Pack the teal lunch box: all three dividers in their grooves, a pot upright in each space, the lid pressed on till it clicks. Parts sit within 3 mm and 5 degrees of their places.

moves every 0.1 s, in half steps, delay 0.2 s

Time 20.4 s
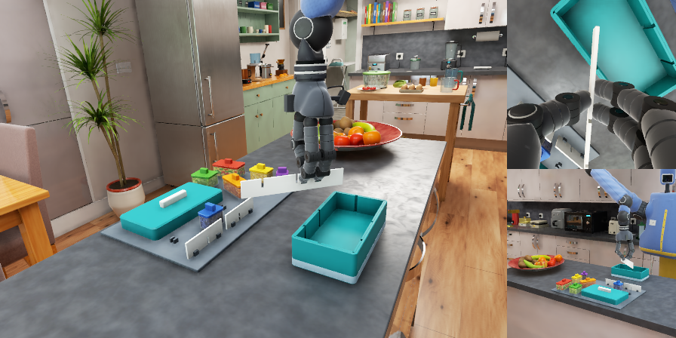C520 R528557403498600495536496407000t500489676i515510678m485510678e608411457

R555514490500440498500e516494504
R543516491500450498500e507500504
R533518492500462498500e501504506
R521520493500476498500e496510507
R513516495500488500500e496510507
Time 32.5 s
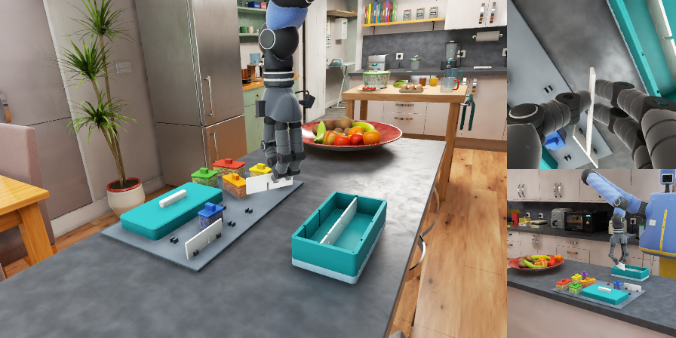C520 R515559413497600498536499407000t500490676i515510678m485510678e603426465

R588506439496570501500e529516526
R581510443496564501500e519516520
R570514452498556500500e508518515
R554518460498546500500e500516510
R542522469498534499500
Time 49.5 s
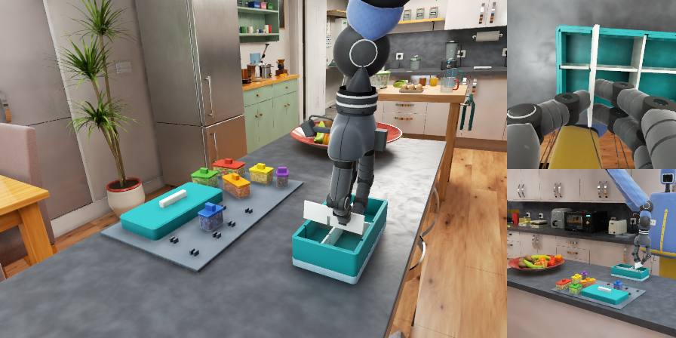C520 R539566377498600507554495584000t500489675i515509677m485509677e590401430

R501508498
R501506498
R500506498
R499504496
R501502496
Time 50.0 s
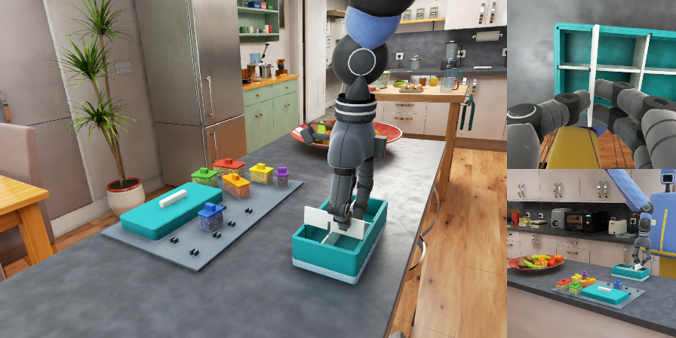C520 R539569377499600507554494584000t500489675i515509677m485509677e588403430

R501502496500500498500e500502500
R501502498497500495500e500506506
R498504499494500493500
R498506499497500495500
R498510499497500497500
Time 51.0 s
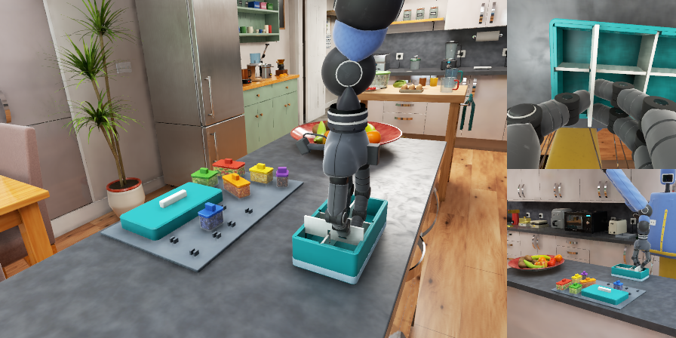C520 R539573377503600504553494584000t500489675i515509677m485509677e585407431

R500510498
R500510498
R501510496
R501510496
R500510498
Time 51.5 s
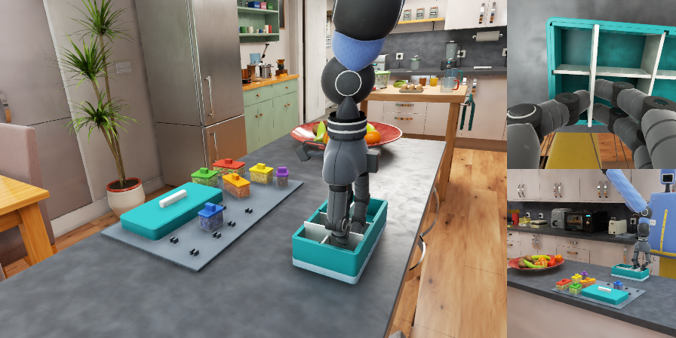C520 R539576377503600504553495584000t500489675i515509677m485509677e583409432

R500510498
R500508498
R500508498
hold
hold
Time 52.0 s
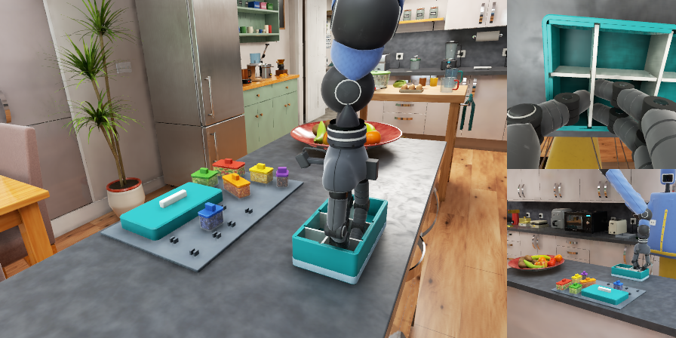C520 R539579377503600504553495584000t500489675i515509677m485509677e581411432

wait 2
Rt500518491i500485493m500485493
Rt500508497i500493498m500494498
Rt500499500i500501500m500501500
Rt500498500i500502500m500502500
Rt500497500i500503500m500503500
Rt500497500i500503500m500503500
hold
Rt500499500i500502500m500502500
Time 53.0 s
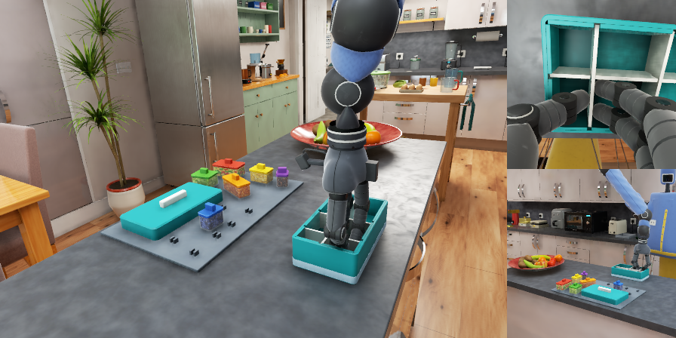C520 R539580377503600504553495584004t500486676i515512678m485512678e581412432

Rt500499500i500502500m500502500
hold
hold
hold
hold
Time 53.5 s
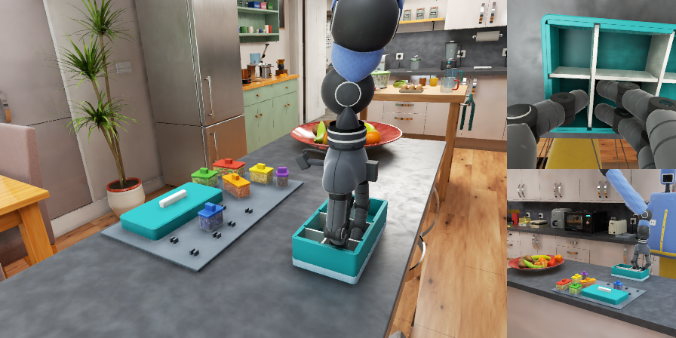C520 R539580377503600504553495584008t500484676i515515678m485515678e581412432

hold
R499500496
R499500494
hold
Rt500498501
hold
R499498496
R500494498t500497501
R501486498e507490496
R501472498e517478496
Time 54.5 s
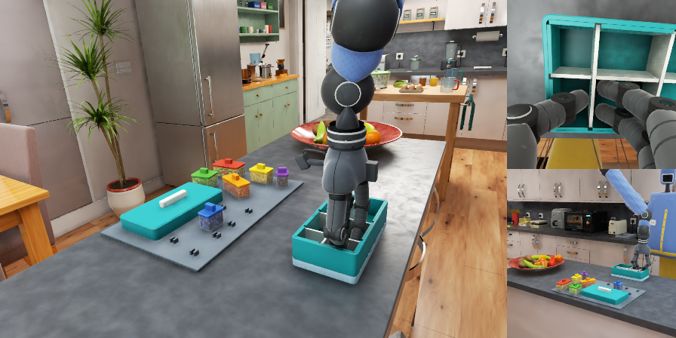C520 R539579377503600504553495584008t500485675i515515678m485515678e581412432

R502456500e526470498
R501446498i500501500m500501500e531466501
R499442496e533464498
R499452494
R499468496
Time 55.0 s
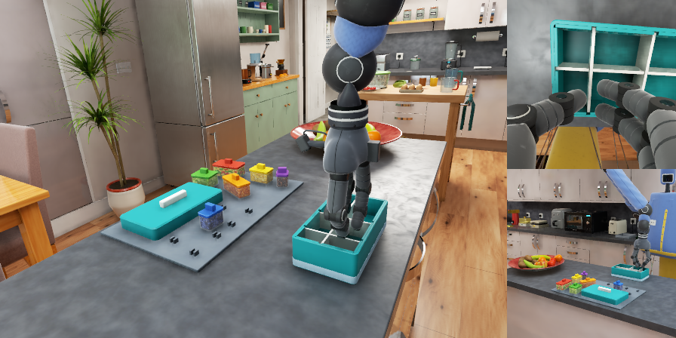C520 R539570377503600504553495584011t500483676i515516678m485516678e586405431

R499484496
hold
hold
hold
Rt500497501i500502501m500502501
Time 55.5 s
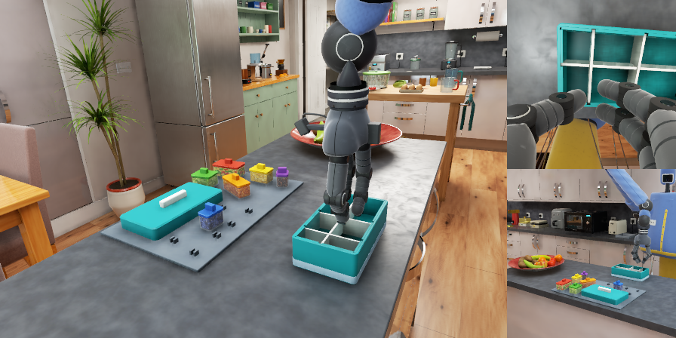C520 R539564377503600504553494584011t500483676i515516678m485516678e591401430

Rt500483506i500517505m500517505
Rt500457508i500537506m500537506
Rt500438502i500559502m500559502
Rt500444495i500554497m500554497
Ri500539494m500539494
Rt500485495i500520495m500520495
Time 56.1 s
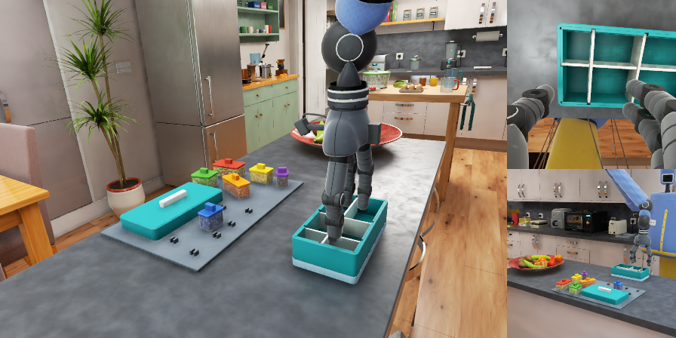C520 R539564377503600504553494584108t500432684i515562684m485562684e591401430

Rt500494497
hold
R498494499t500506499i500494499m500494499
R494486500t500512500i500488500m500488500
R483478506t500512500
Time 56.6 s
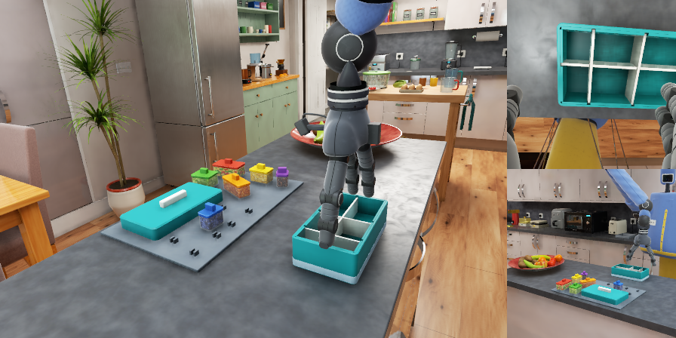C520 R539564377503600504553494584152t500408677i515590679m485590679e591401430

R464474519500502500500t500510499i500490499m500490499
R441474535498502500500t500507499i500490499m500490499e506500507
R417480549498504500500t500506500i500490500m500490500e496510507
R401486558499504502500t500506500i500488500m500488500e483520506
R390494564499504502500t500507500i500488500m500488500e472530505
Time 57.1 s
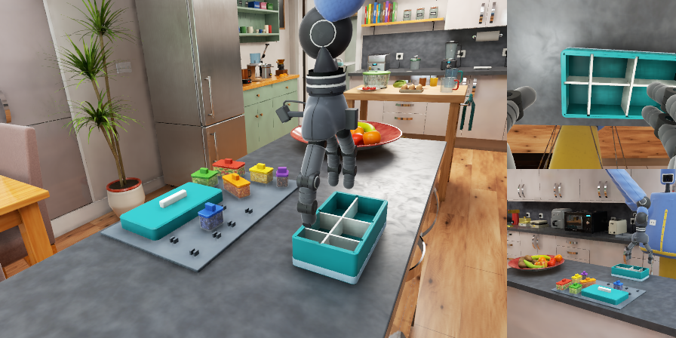C520 R529559382503600503554495584124t500425676i515572678m485572678e593399431

R388500565499504502500t500508500i500489500m500489500e465534500
R390508564499506502500t500508500i500488500m500488500e458540498
R390512564501506504500t500508500i500488500m500488500
R392518564501504504500t500508500i500488497m500488497e451558504
R400524560499504504500t500509500i500488491m500488491e452578522
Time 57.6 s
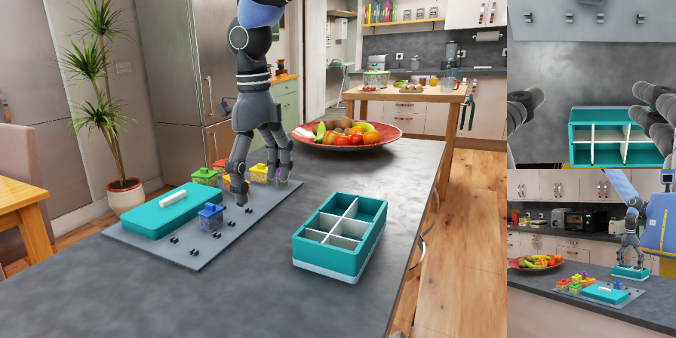C520 R500559399503600501558498581096t500436676i515555678m485555678e586406431

R410532553499504504500t500509500i500487485m500487485e454588530
R426536543501504504500t500509500i500488485m500488485e458588529
R447538528t500512493i500489490m500489490e465570515
R467536516t500512489i500490496m500490496e473552507
R485526506t500512485i500490499m500489499e483538508
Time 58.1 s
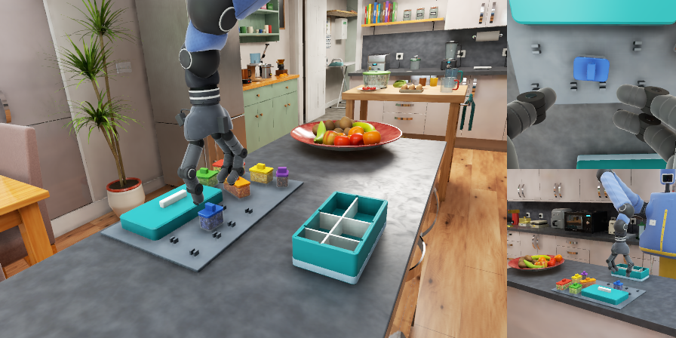C520 R476567413502600499561500579062t500449676i515534662m485534662e574425435

R494516500t500512488i500494500m500494500e491532513
R500508498t500509493i500495500m500495500e496520509
Rt500507497i500495500m500496500e497510503
Rt500505499i500496500
Rt500505500
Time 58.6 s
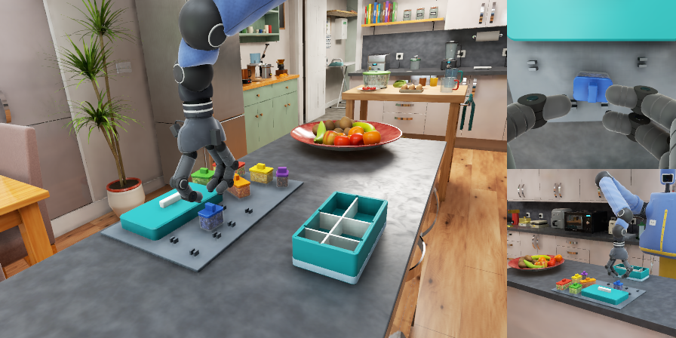C520 R473573415501600500561500579032t500468659i515523660m485523660e570433438

Rt500507500
hold
Rt500505500
R500500498t500502499i500498499m500497499
R500506498500502502500t500499500i500499500m500499500
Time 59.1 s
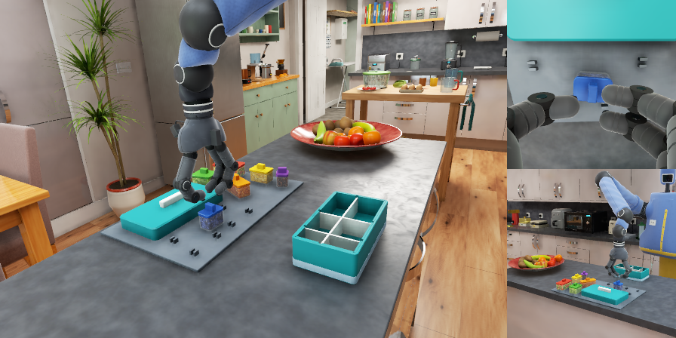C520 R473573415500600500561500579021t500477658i515520660m485520660e570433438

R501514498t500501500i500501500m500500501
R502524500i500501501m500501501
R500528500500502500500m500501500
R500526498
R501518498
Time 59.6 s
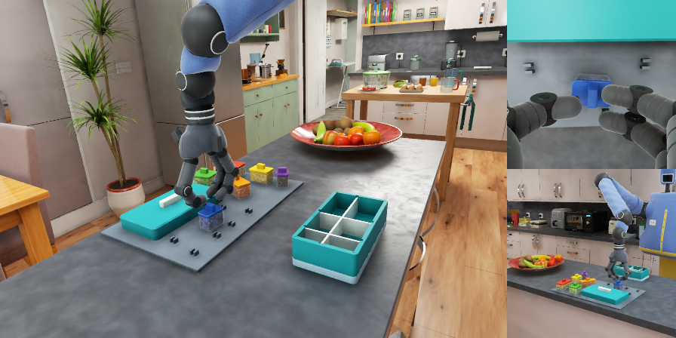C520 R473577415500600500562500579018t500479658i515519660m485519660e570435439

R501512498
R501506498
hold
hold
hold
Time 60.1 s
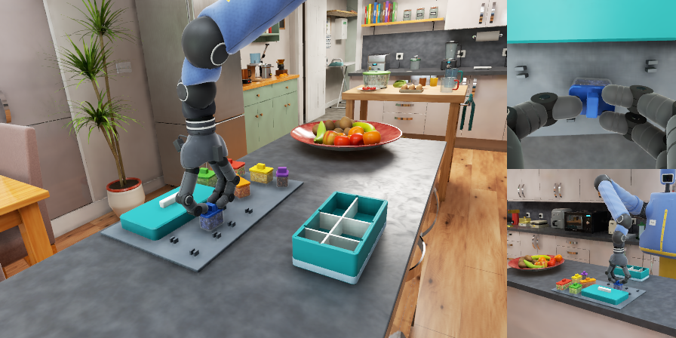C520 R473581415500600500563500578018t500479658i515520660m485519660e568439439

Rt500505500i500495499m500495500
hold
Ri500495500m500495500
Rt500503500i500495500m500495500
Rt500499500i500499500m500499500
Rt500505496i500496497m500495497
Rt500511493i500492495m500491495
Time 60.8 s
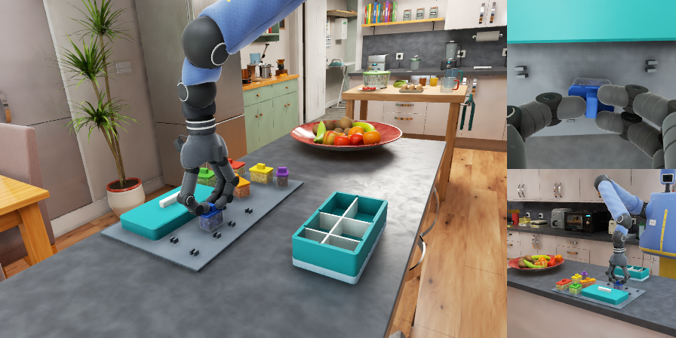C520 R473581415500600500563500578009t500483659i515515660m485515660e569439439

Rt500514491i500489493m500489493
R500494498t500512493i500490494m500490494
R500484498t500513493i500489495m500488494
R501468498
R501446498
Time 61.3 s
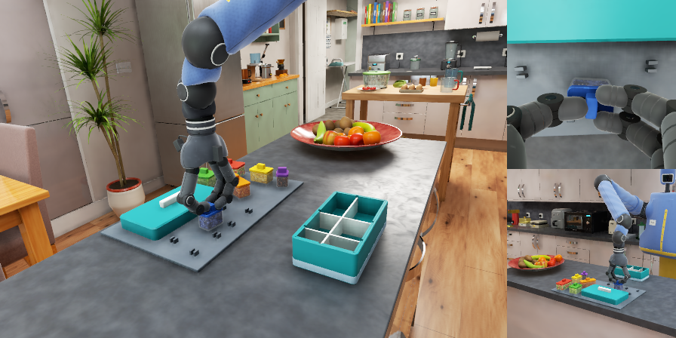C520 R473581415500600500563500578006t500485657i515513659m485513659e569439439

R501436498
R501444496
R501464496
hold
hold
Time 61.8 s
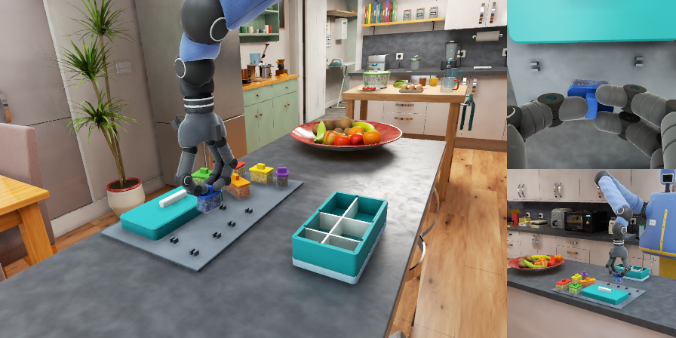C520 R473569415499600500563500578006t500485657i515513659m485513659e572431439

hold
hold
R505486495500502500500
R510476489500506500500
R528466479500518500500
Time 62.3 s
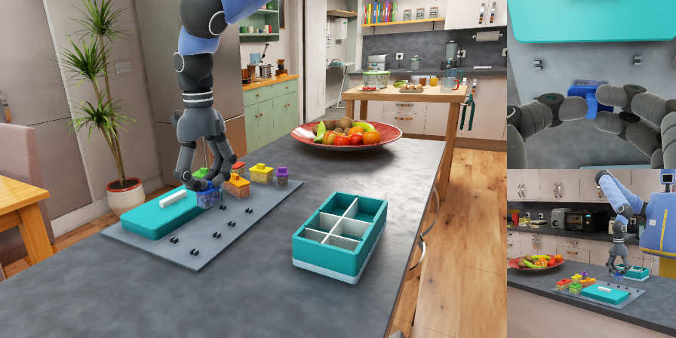C520 R473567415500600500563500578006t500485657i515513659m485513659e572430438

R549464463500532500500
R571464447500548500500e538480528
R588470433501560498500
R602476423500568498500
R606484420499570496500
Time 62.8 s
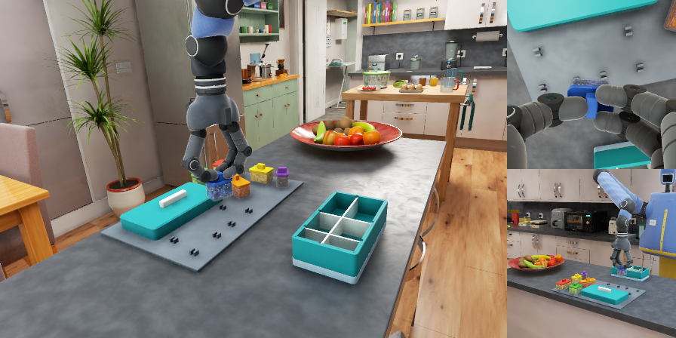C520 R483560409499600500578501562006t500485657i515513659m485513659e579425443

R608492422499572496500e527508534
R606498420499572496500e519510528
R605502418499572496500e515516527
R604508423499570494500e508524525
R596516429499564494500e501528520
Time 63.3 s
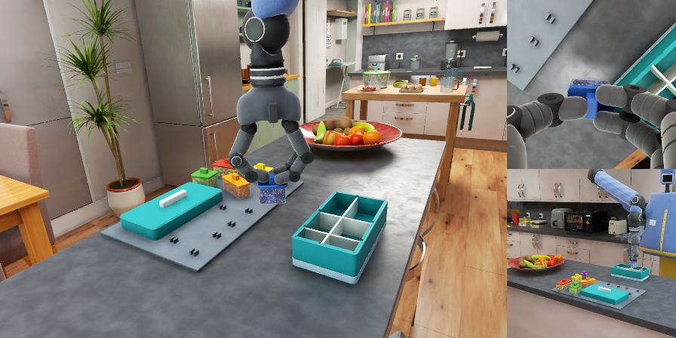C520 R508556392500600501599500510006t500485657i515513659m485513659e589424452

R582520439499556494500e493530514
R560526452497542497500e493530514
R543532465497528497500
R524530480500514498500
R508520492
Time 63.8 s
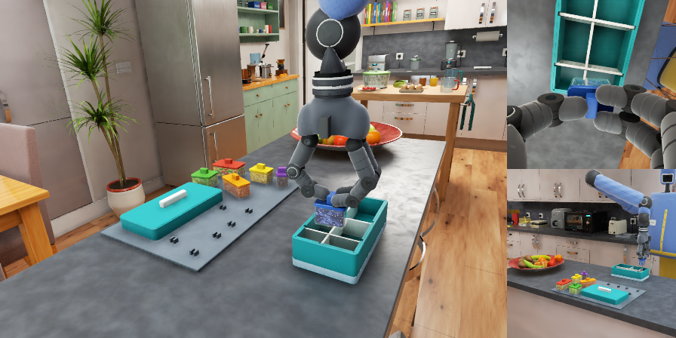C520 R532559375502600500589498455006t500485657i515513659m485513659e589430456

R501510496
R499502496i500488494
hold
hold
hold
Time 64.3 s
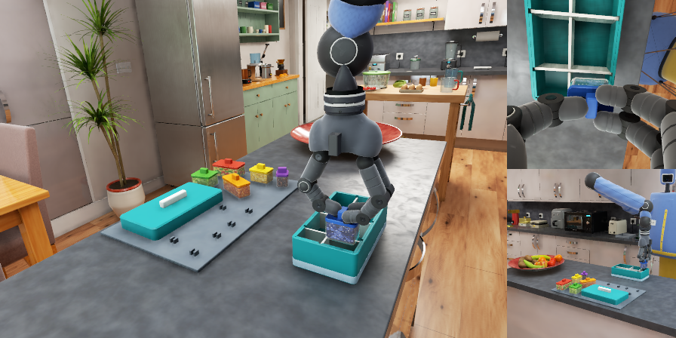C520 R536565372502600499585498447006t500485657i515513659m485513659e587434457

R500502500498502499500
R498506500
R498510500
R498510499
R499510496
R501508496
